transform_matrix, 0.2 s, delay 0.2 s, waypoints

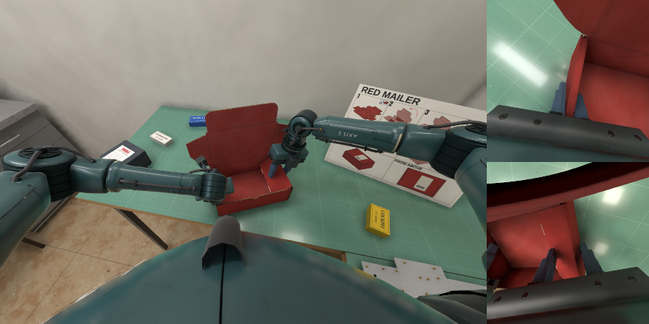R 473 -157 60, -4 20 -98, 18 -96 -21, 42. L 445 65 24, 51 9 -86, 18 -98 0, 9. Base. Head -5 49. Camera 106 -6 550, 66 -5 -75, -8 -100 0
right matrix: 0.984 0.175 -0.041 0.473 0.180 -0.963 0.201 -0.157 -0.004 -0.205 -0.979 0.060; gripper: 0.042
left matrix: 0.841 0.179 0.510 0.445 0.154 -0.984 0.092 0.065 0.518 0.001 -0.855 0.024; gripper: 0.009
base: 0.000 0.000 0.000
head: -0.082 0.850

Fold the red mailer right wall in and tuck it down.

right matrix: 0.984 0.178 -0.004 0.473 0.178 -0.984 0.006 -0.155 -0.003 -0.007 -1.000 0.034; gripper: 0.043
left matrix: 0.832 0.179 0.525 0.445 0.154 -0.984 0.092 0.065 0.533 0.004 -0.846 0.018; gripper: 0.004
head: -0.080 0.850
